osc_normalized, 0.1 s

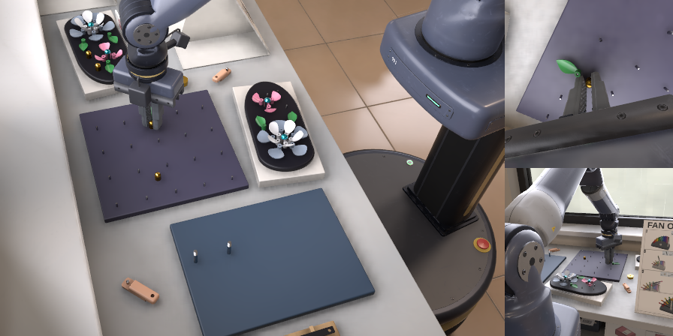R 626 -142 27, 0 0 -100, -68 73 0, 10. Base. Camera 863 580 815, -35 -53 -77, -88 47 7

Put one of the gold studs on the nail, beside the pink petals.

[0.000, -0.001, 0.022, 0.000, 0.000, 0.000, 1.00, 0.000, 0.000, 0.000]
